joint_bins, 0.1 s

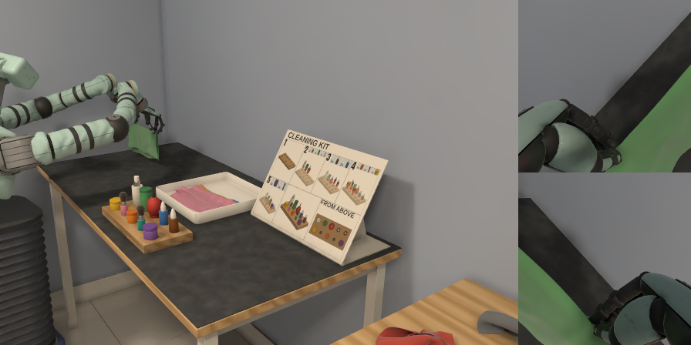R joints 110 35 -59 67 90 -107 94, 710 -54 956, 1 0 -100, 99 -13 1, 0, tips 9 40 102, 19 44 105, 4 53 104. L joints 103 47 -51 69 91 -96 64, 728 143 959, 1 0 -100, -99 13 -1, 0, tips 14 -36 103, 18 -47 105, 3 -42 105. Torso joints 108. Base. Camera -367 -1829 1461, 65 69 -32, 73 -68 0

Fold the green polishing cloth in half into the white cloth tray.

127 134 128 141 133 123 136 0 128 128 128 128 128 128 128 128 128 127 132 128 140 131 124 139 2 128 128 128 128 128 128 128 128 128 128 128 128 128
